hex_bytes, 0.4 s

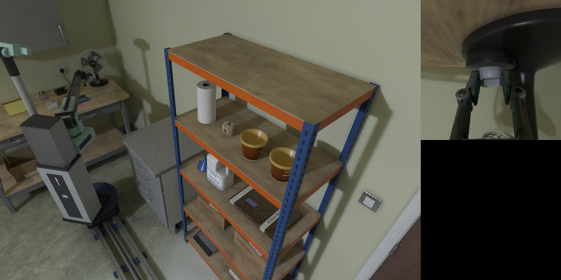R -1261 1328 2750, 48 63 61, -78 0 62, 31. Base. Camera 1386, 0 62 79, 100 0 0

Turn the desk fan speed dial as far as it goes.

8047FD7F98677F8861BB8800800800
